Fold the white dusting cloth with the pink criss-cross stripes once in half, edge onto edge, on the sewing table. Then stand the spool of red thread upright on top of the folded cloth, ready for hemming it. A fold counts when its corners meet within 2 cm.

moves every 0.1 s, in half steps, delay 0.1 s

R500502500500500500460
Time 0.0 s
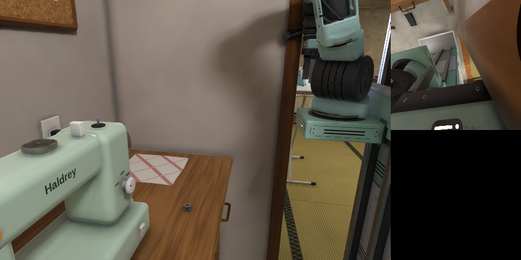C517 R596530480500600500521500598110e564435410

R499492488500500500460e481510488
R497480471500500500460e452528471
R489466456e423550453
R478460446500500500460e390576461
R466458444500498500460e354604483
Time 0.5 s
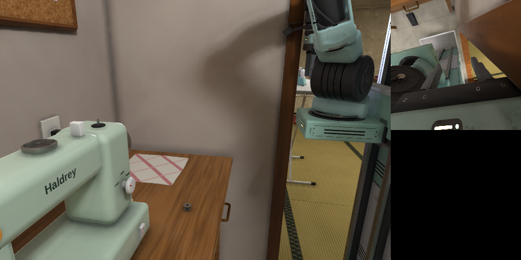C517 R595525475500600500521500598070e556440405

R435464455500488500460e373608475
R403472470498478499460e427592446
R379482485497470501500e472570427
R374490495499470502479e489554434
R369500500499470502500e494546447
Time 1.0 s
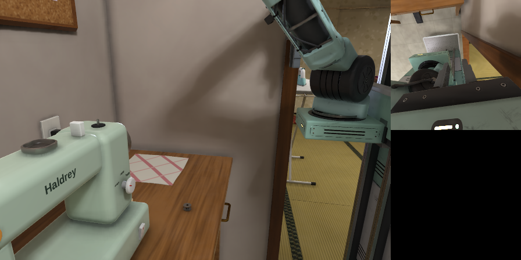C517 R575517467501600500507500600030e533463394

R373508497499472502500e494540454
R373522493499472502500e497542458
R376534487501474503500e496544460
R381550481501476503500e495548461
R389562476499478502500e494550463
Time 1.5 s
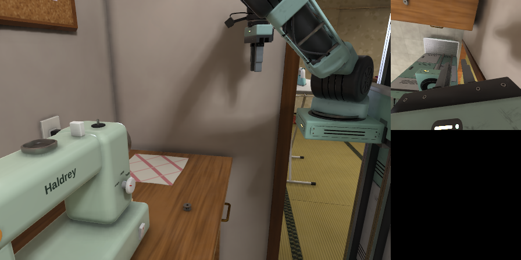C517 R545521465501600500484500599026e531474383

R396574471499480502500e494556463
R402582467499482502500e494560463
R411590463501484503500e496564464
R418596462501486503500e498566465
R419598460501486503500e500564469
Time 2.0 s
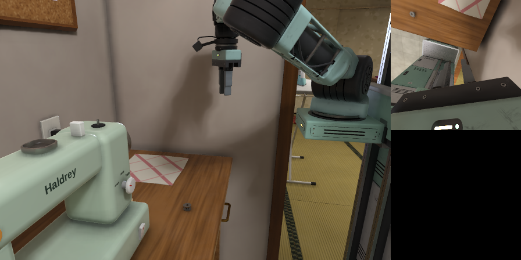C517 R522539458501600500469500595026e529488374

R421600461499488502500e500560473
R424598460499486502500e501560476
R424600460499484502500e499564479
R424600460499482502500e500560482
R424602460499482502500e500558487
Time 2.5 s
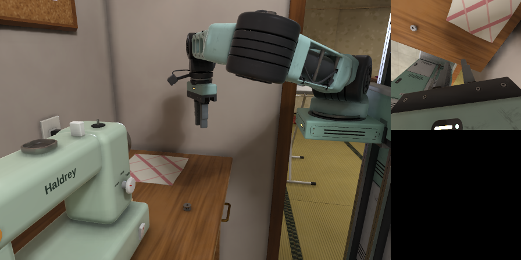C517 R503563449501600500458500591026e529504368

R425602461499486502500e498560490
R429600463501490503500e498558495
R434596466501492503500e497556496
R441590467499492502500e496552500
R452574475499492502500
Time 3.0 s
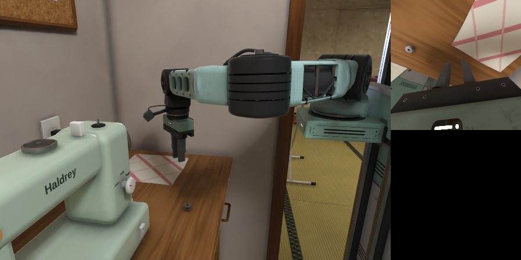C517 R487586440501600500449500586026e528519366

R461564480499492502500
R475536487
R488522492
hold
R500504500
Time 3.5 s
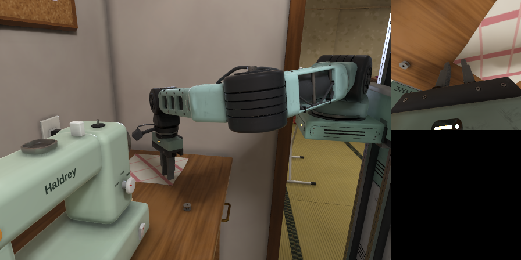C517 R480597437500600500446500584026e527525367

hold
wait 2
R506520501
R513536500e503524499
R515542501e507532495
R512532499e507526495
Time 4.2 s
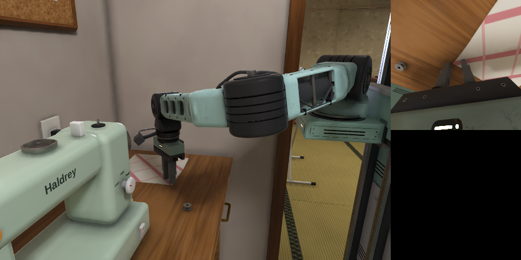C517 R481601437500600500446500584026e527527367

R507520499e504512497
R503510499e500504500
hold
hold
hold
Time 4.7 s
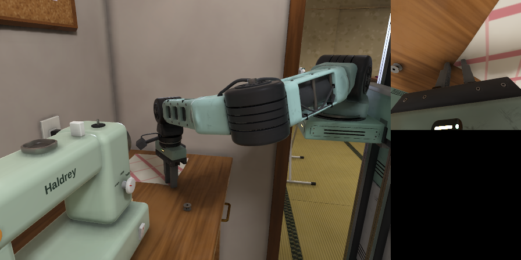C517 R482603437499600500446500584026e528530366

R503508499501500498474
hold
hold
R503508499498500499500
hold
hold
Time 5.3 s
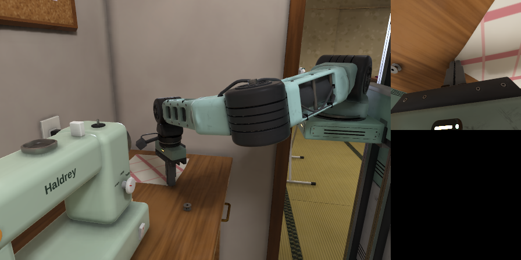C517 R482603437499600501446499584001e528531366

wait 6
R494492508
R483478525
R467468546498496499500
R455468560500492500500
R446474569500482500500e449490568
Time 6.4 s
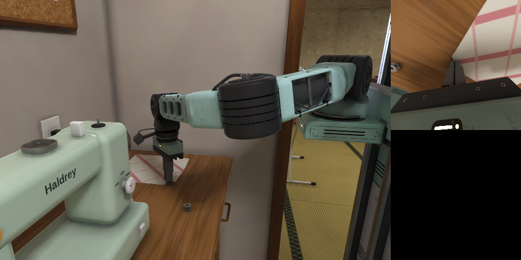C517 R479600441500600500445500584001e524528370

R441482566500474500500e451500572
R435490561500462500500e455506574
R428492553500454500500e460502572
R421496540499448502500e468502567
R415498526499444502500e470500566
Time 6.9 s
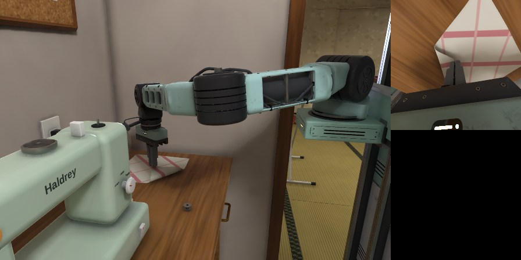C517 R464596456501600500426501568001e513527387

R412504508499442502500e475506561
R412508495502442501500
R421512479502440501500
R429518468501440503500
R442522461499444502500e493514526
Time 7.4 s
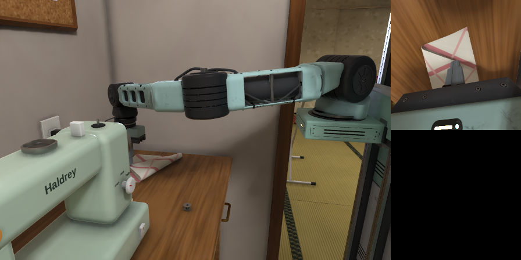C517 R443596458501600500403501526000e507529402

R450524458499450502500e496518521
R462522460499460502500
R474516468499472502500
R487510482
R496504491500494500500
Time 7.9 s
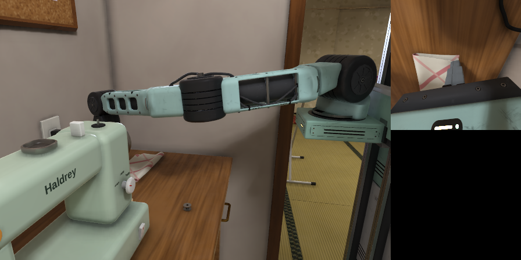C517 R432601449500600500401500489000e505532407

hold
R501502498
hold
R502502501500500500540
R502500501500500500540
R500500500500500500540
R501500498500500500540
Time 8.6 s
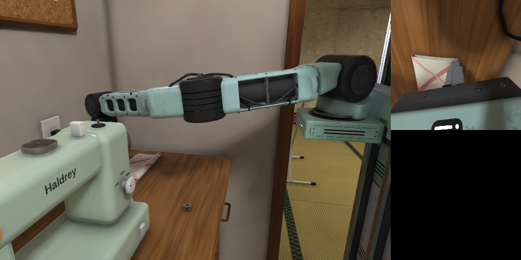C517 R432601448500600500401500486000e505532407

R501502498500500500540
R501502498500500500527
hold
hold
R502484501
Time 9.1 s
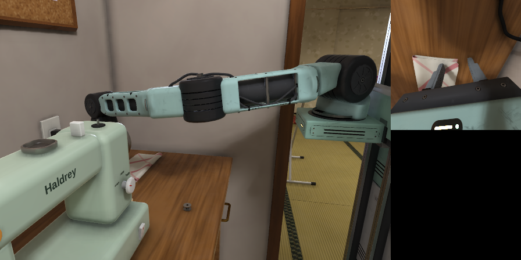C517 R432601448500600500401500486055e505532407

R503454499
R510428485497502501500e505460473
R524416458491502500500e510450455
R541430429481502497500
R554458404472504497500e529456427
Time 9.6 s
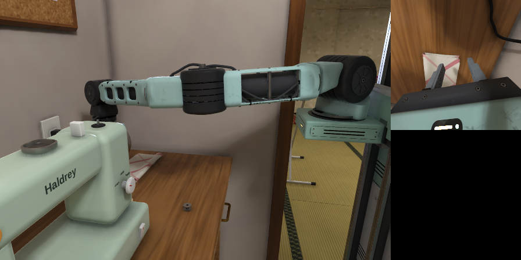C517 R434590445500600498401500487055e506525403

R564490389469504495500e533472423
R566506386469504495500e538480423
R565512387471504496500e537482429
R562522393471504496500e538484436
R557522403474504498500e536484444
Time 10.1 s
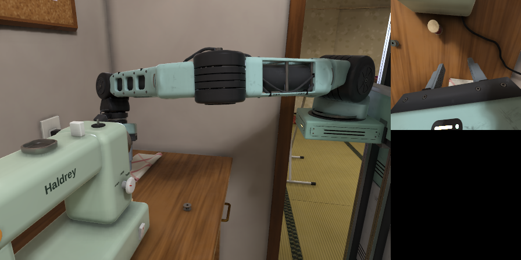C517 R448586420502597474401500490055e514518385

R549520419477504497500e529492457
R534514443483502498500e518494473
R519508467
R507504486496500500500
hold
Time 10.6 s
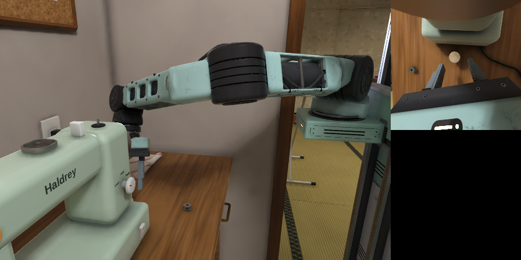C517 R458590403503591459400500492055e520515376

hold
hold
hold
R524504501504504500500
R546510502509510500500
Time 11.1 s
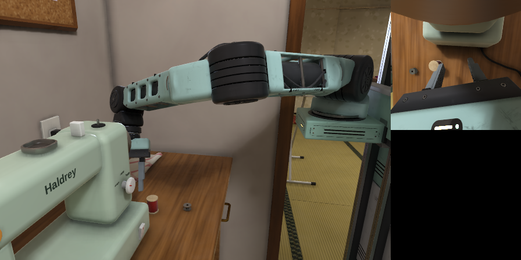C517 R458590403503591458400500492055e520515375

R553524494509510500500e538506452
R542540488507508499500e532522460
R526548484504504500500e520528474
R510542485e512520486
R503530490e502516492
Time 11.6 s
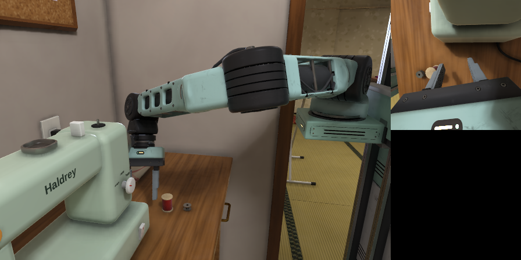C517 R467596401500593463400500499055e527518367

R501516494
hold
hold
hold
hold
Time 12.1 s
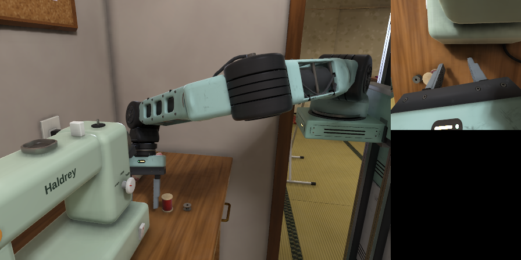C517 R468600400500593463400500499055e528520366

R496470500
R493442501500504500500
R503440504504520497500e515460488
R521464507509536496500e531480471
R532484508513550493500e540490462
R536492509514556494500e543492461
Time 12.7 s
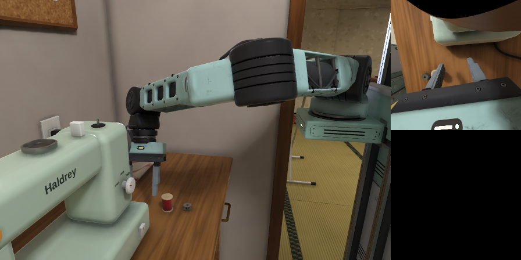C517 R468591400497594466401501510055e530514364

R536500512514558494500e545496460
R539502511514556494500e548500460
R542504510514554494500e545504465
R540504510514550494500
R536504509512544495500
